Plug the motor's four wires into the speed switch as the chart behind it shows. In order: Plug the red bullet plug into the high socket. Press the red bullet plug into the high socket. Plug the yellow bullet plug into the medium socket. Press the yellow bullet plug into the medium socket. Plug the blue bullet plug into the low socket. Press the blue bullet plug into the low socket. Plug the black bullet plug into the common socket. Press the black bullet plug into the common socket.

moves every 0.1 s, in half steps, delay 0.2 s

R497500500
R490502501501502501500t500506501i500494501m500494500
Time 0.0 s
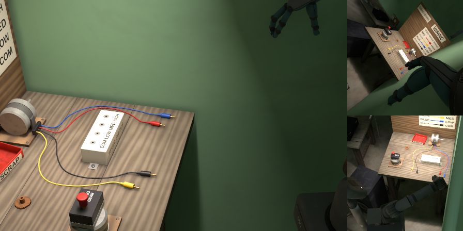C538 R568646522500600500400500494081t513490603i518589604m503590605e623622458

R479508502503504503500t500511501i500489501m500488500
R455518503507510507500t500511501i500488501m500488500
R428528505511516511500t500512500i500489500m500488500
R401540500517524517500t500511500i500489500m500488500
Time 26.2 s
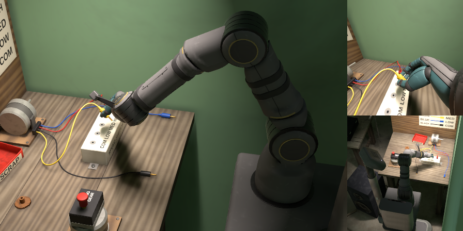C538 R451704525436571529537496593009t513528604i517550604m503550605e530622472

R487514516521502553500
R491514504521500553500
R496516500522500551500
R502516497520500550500t500513496e440552489
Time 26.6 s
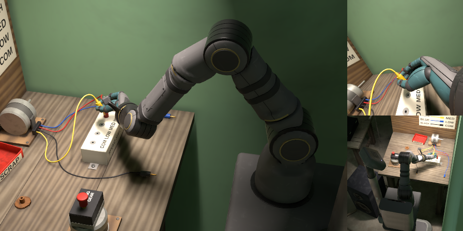C538 R448705531418542538540496592009t513528604i517550604m503550605e523626473

R506514497519502545500
R508512498513502535500
R507508499508500523500
R503504502505500512500
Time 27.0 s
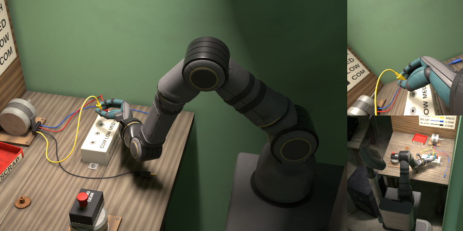C538 R448707530410511541541497591009t512528604i517550604m503550605e512635471

hold
hold
hold
hold
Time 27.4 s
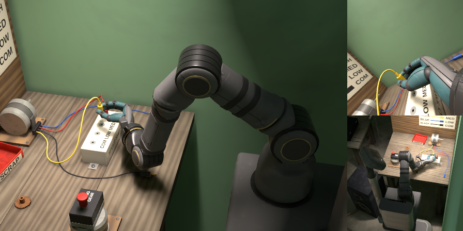C538 R448708530409503542541497591009t512528604i517550604m503550605e509639471

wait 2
R500508500496500503500
R500516500494502503500
R500524500494502503500
R500526500494502503500
R501524498
R498520499
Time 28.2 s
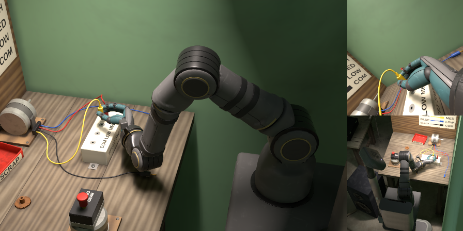C538 R448710530409503542542500591009t512528604i517550604m503550605e508640471

R500516500
R500512500
R502508501
hold
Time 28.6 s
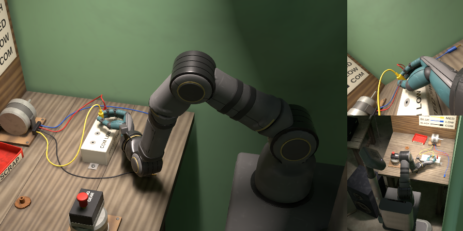C538 R448714530410503542543502590009t512528604i517550604m503550605e506643471

R499502502
hold
hold
R500506500t502516495i500490497m500494498
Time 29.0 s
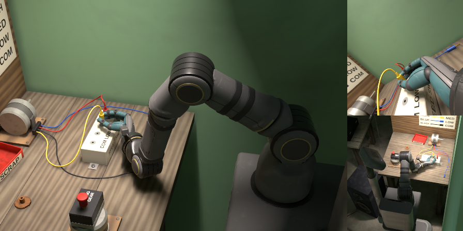C538 R448715530410502542543502590009t512528604i518550604m503550605e505644471

R500510500t503524489i499484493m500491496
R500514500t503526488i499483492m501490495
R500514500i499482492m501489495
hold
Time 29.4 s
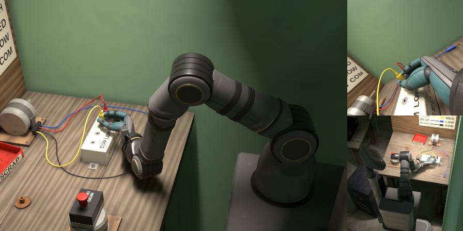C538 R448716530410503543543502590009t513529604i518550605m503550605e505645471

R500508500
hold
hold
Rt500513496i499490497m500495498
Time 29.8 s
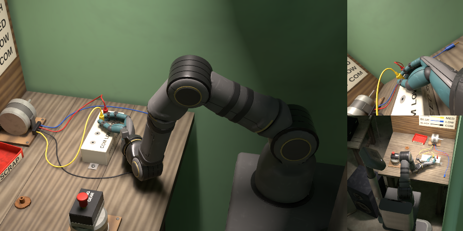C538 R448717530410502543543502590008t514529604i518550605m504550605e504646472

Rt499500500i500499500m500499500
Rt500499500i500501500m500501500
Rt500499500i500501500m500502500
Rt500499499i500502499m500502499
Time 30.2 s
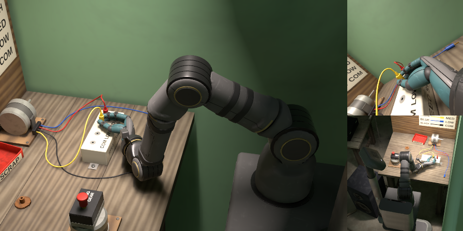C538 R449717530410502543543502590011t514528604i518551605m504551605e504646472

Rt499498500m500502500
Ri500502500m500502500
Ri500501500m500502500
R499500502498498499500t500495500i500505500m500506500
R499498502497498494500t499495500m499507500
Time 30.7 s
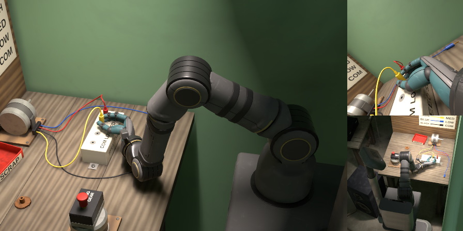C538 R448718529409503542542502591015t514526604i518554605m504553605e504646471

R501494503494498483500m499507500
R501490503490496469500i499501501m499505500
R498484503487496458500t500499500
R497478505483494452500m500499500
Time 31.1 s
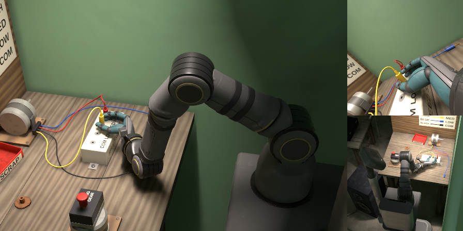C538 R448717530409510541542501591026t513521604i518558605m503560605e505644472

R496472507482494446500m500497500
R496470507481492444500
R495470504481492444500
R494472503481492444500
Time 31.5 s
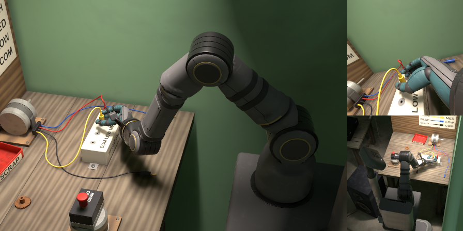C538 R448714530416541536539498592026t513521604i517558606m503560605e514633473

R491474504481492444500
R492480502481492444500
R491486500481492444500
R490492492482492442500
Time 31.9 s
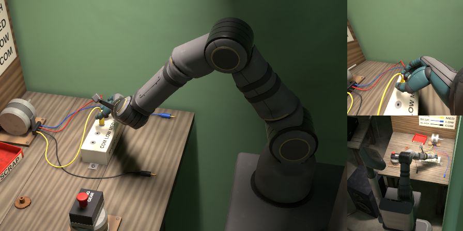C538 R447710531435572525533497594026t513521604i517558606m503559605e523626473

R489496487482492442500
R489500483479492443500
R490500481480492445500
R491500483481492448500
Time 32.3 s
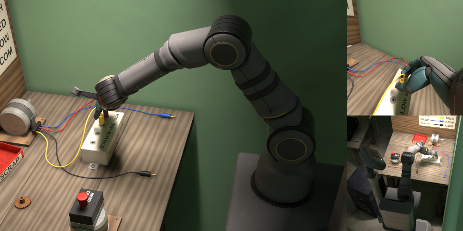C538 R447709529464592514528497596026t513521604i517558606m503559605e523626477

R492500489486492455500
R496504495489494466500
R497508498493496480500
R499514502
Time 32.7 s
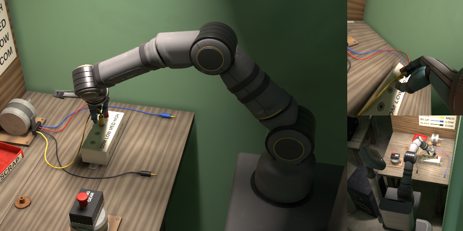C538 R446710526494600502523499597026t513521604i518558606m503559605e517632482

R501518503499500497500i500500499
R503522504
R501528503m501499501
R502530501i500502501
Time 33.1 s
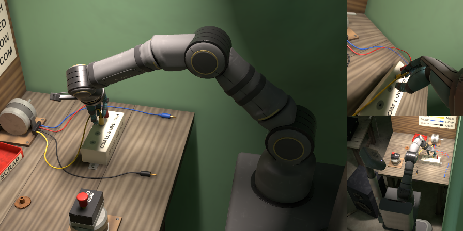C538 R446711526500600500522500598025t513521604i518557605m503559605e514635483

R500526500
hold
Ri500503502m500501502
Rm500502502
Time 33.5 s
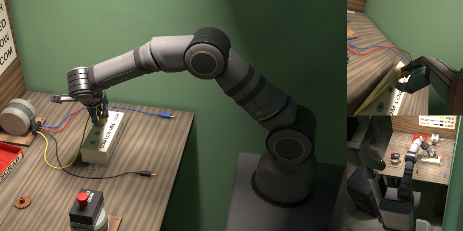C538 R446712526500600501522499597024t513520604i518557604m504557604e513636483

Ri500504502
R501524498
Ri500504501m500502502
Ri500505501m500503502
R500518500
R502506501
R510486503i499505501
R522458505i499504501
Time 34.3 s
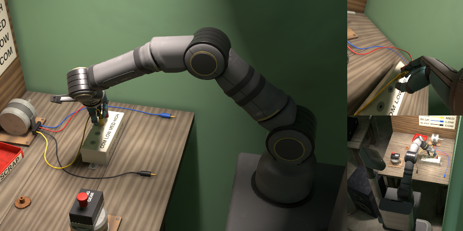C538 R446712526500600501522499597025t513520604i518558605m504558605e513636483

R548444508
R580454513i500498500m500499499
R596476529498500499500i500496499
R596490558499500497500
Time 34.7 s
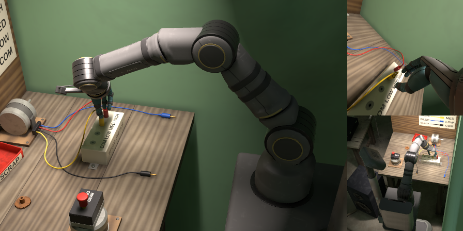C538 R451705527500600500522500597029t513520604i517563606m504560607e518632483

R588498581m500499499
R582500591500500496500
R578500589
R574500585498500495500
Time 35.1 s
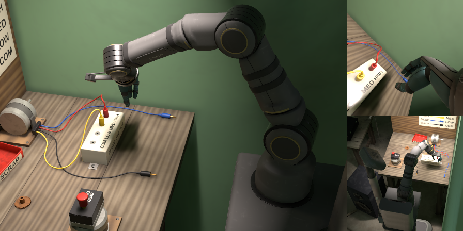C538 R469703538501600500522500598026t513520604i517559605m504559605e529623483

R561500571
R543502549
R523500529
R509500512
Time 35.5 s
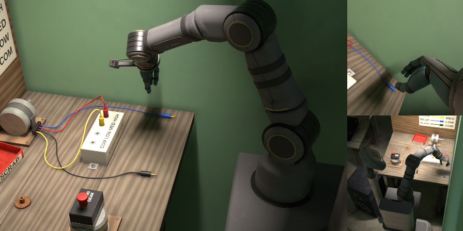C538 R482703552503600499522501598026t513520604i517559605m504558605e534622486

hold
hold
R500500500
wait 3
R498500499
hold
hold
R500500500
hold
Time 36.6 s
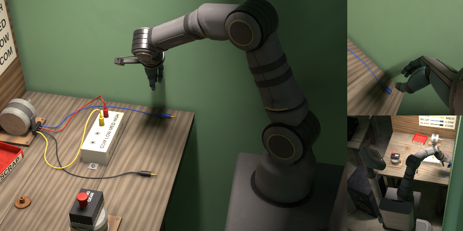C538 R484704554503600499522500598026t513520604i517559605m504558605e535621487

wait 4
R503512499t500501500i500499500
R507526499500502500500t500505499i500496499m500498500
R514550499t500501500i500499500m499500500
R521570500500504500500t500505499i500496499m500498500
R526590498500504500500t500499500i501500500m500499500e470520509
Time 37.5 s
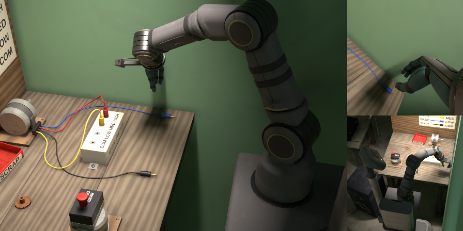C538 R484706554503600499522500597024t513522604i517557605m504558605e535622487

R527596497500504500500t500503500i500498500
R523584497t500498501i500501501
R517566498500502500500
R509546500
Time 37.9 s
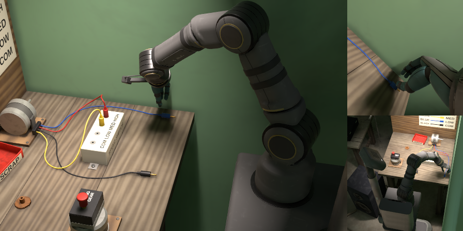C538 R489720554503600499525500597020t513524604i518555605m503557605e530625489

R503534499
hold
R500508500
R500506500500500500500t500503500i500497500m500498500
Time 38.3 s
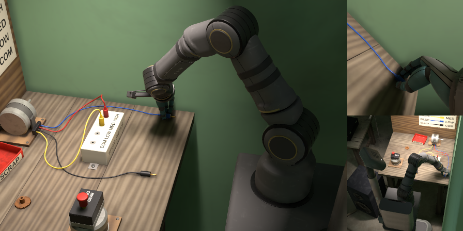C538 R491731554504600499526500597021t513523605i517556606m503556605e526628491

Rt500505500i500495500m500496500
Ri500495500m500496500
Rt500503500i500497500
R499506497t500506498i500494498
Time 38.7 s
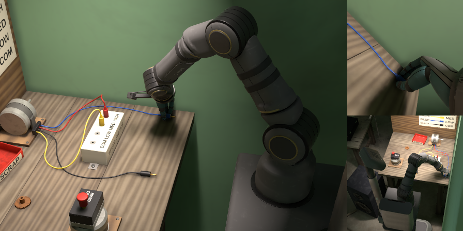C538 R491731554503600500526500597017t513524605i517555606m503554605e526628491

Rt501512496i500490497m500497499
Rt501515495i500488496m500496498
Rt501512496m500495498
hold
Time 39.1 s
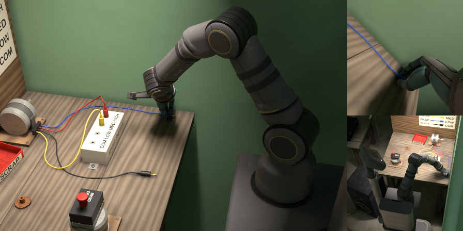C538 R491731554503600500526499597010t513530604i518552605m503552605e526628491

hold
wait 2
R497494498
R493478496500500504500
R476454494506500515500
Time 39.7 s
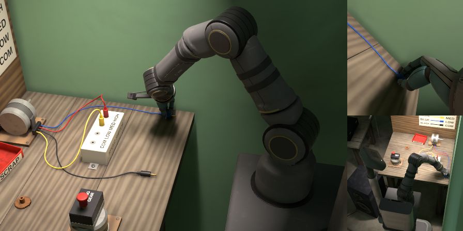C538 R491731554503600500526499597009t513530604i518551605m503552605e526628491

R458434488510502526500
R435420473515502538500
R422416454516504545500
R414424432517504551500
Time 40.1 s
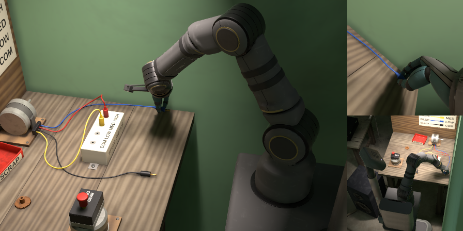C538 R486722552492600504527498596009t513530604i518551605m503552605e529625488

R413436417519504552500
R415450407519504552500
R418464404519504552500
R423478409518504554500
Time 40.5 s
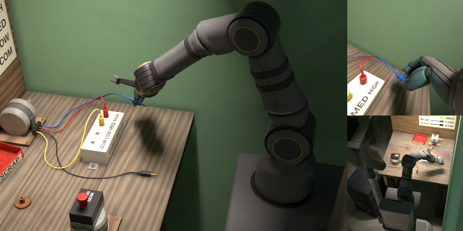C538 R469709540462591516530496595009t513530604i518551605m503552605e535620479

R430492420518504554500
R441500442520504555500
R451506461520504555500
R462510481520504555500
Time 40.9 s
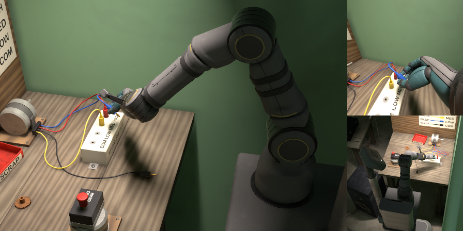C538 R454704524435571527534494594009t513530604i518551605m503552605e534620473

R472512493518504554500
R481514501518504554500
R488516500518504554500
R496516500517504551500
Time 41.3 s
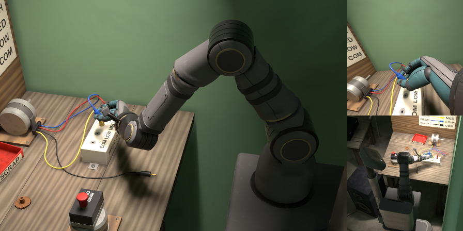C538 R447705521417542537538494592009t513530604i518551605m503552605e524625471

R500516500516504545500
R502512501513502535500
R503508502508502523500
hold
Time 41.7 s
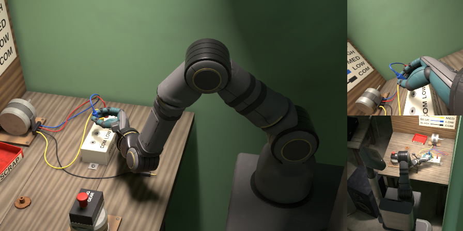C538 R446707521410511541541496591009t513530604i518551605m503552605e513635469

R502500501
hold
R500500500500500500500
hold
hold
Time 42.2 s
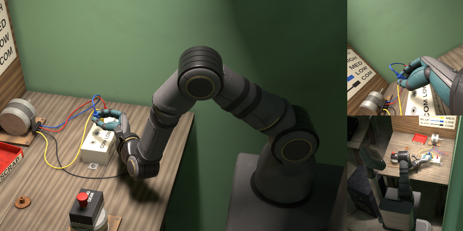C538 R446707521409503542542497591009t513530604i518551605m503552605e509639469

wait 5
R500500504
hold
hold
hold
R500508500499500502500
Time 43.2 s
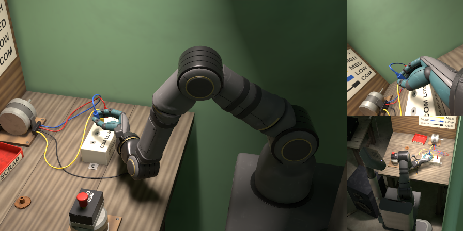C538 R446707521409503542542497591009t513530604i518551605m503552605e509639469

R499516497498500503500
R499524497495500504500
R499526497
R501526498
R500522500499500502500
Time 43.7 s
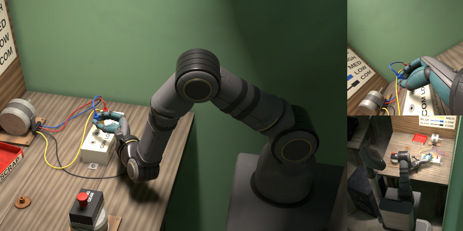C538 R446710521409502542542499591009t513530604i518551605m503552605e508641469

R500516500
R499512502
R500508500
hold
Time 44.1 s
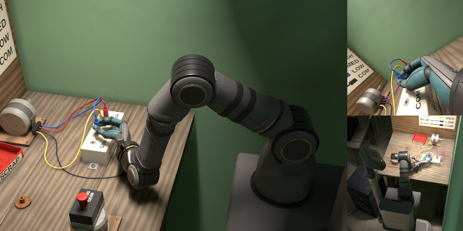C538 R446714520409501542542500591009t513530604i518551605m503552605e505644469

hold
hold
R499506502t502519492i499486495m501493497
R499510502t503525489i498483493m501491496
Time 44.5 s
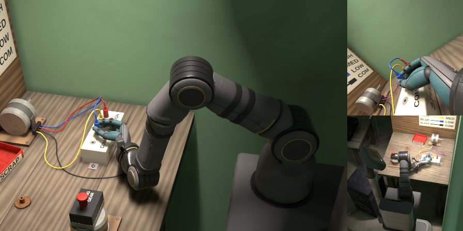C538 R446715520409501542542500591009t514529604i518551605m503551605e505645469

R499514502t503525488i498482492
R500516500t502525488m500491496
hold
Ri503482493
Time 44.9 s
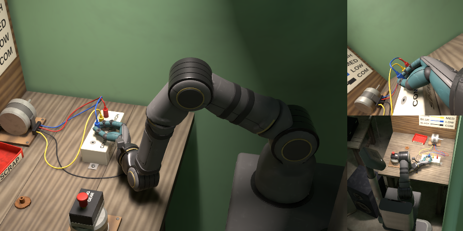C538 R446716521409501542542500591008t515531604i514551605m504551604e504646469

hold
Rt499524488
hold
Rt499519492i503485494m500493497
Rt499506498i501495499m500498499
R498508499t500499500i499500500m500501500
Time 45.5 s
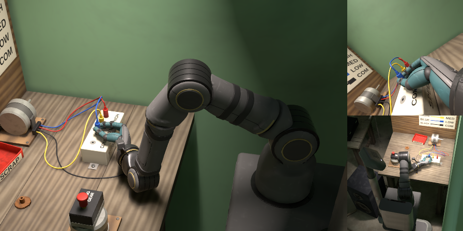C538 R446716521409501542542500591007t516531603i513551605m504551604e504646469

Rt500499500i498501500m500501500
Rt499499500i499502500m500502500
Rt499499500
hold
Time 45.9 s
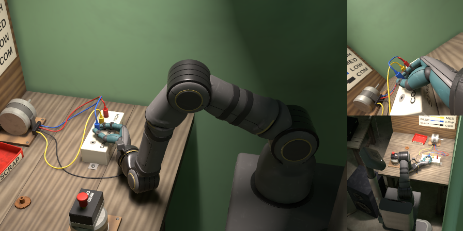C538 R446717520409501542542500591012t516528604i513553605m504553605e504647469

Rm500501500
R500500500498500499500t500498500i499501500m500503500
R500500500498500495500t499493500i501504500m500507500
R499496502495498488500t498493500i503504500m500508500
R500492504491496475500m500507501
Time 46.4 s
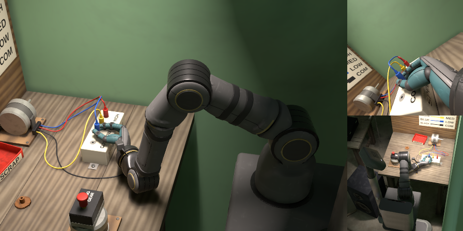C538 R446717520409502542542500591015t516527604i513554605m504555605e504647469

R500486504488496464500t498497501i503502500
R499478506485496453500m500498501
R497472505482494446500
R496468507481494444500m500497500
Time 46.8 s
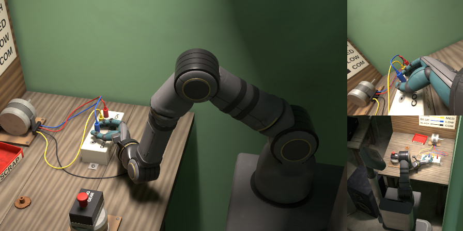C538 R446717520410520540540498592028t513520604i517558605m504562605e508641470

R494468506479494443500
R494470506479494443500
R493472505479492443500
R494476503482492442500
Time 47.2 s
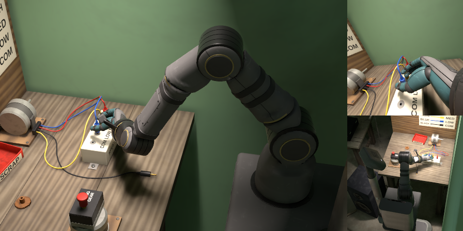C538 R446712521423554533536496593027t513520605i517559605m504559606e519629472

R491482500482492442500
R490490494480492441500
R491496488480492441500
R491498483480492441500
